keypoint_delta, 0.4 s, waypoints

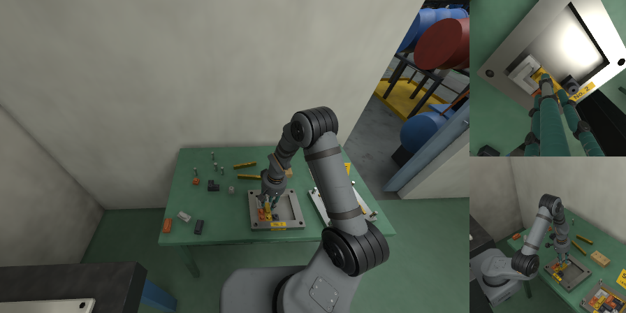R 160 799 461, 0 100 -1, 100 0 3, 35. Base. Camera 1696, 0 72 70, 100 0 0

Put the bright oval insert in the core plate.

R361484487493500500509500500 B500500500
